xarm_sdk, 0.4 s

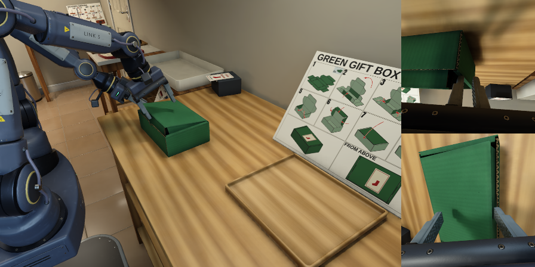R 486 -5 119, 34 1 -94, -94 -2 -34, 88. L 467 125 90, 72 -18 -67, 23 97 -1, 14. Base. Camera 233 -760 478, 40 76 -52, 87 -50 -6
right.set_servo_cartesian([486.0, -5.1, 119.5, -160.0, -0.1, -88.8])
right.set_gripper_position(680)
left.set_servo_cartesian([467.4, 124.9, 89.9, -179.4, 47.8, 166.9])
left.set_gripper_position(105)
base.move(0.0, 0.0, 0.0)

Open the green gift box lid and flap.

right.set_servo_cartesian([495.1, -5.0, 151.7, -159.8, 0.0, -88.9])
right.set_gripper_position(677)
left.set_servo_cartesian([466.8, 124.6, 85.7, -180.1, 47.1, 166.2])
left.set_gripper_position(107)
base.move(0.1, 0.1, 0.0)
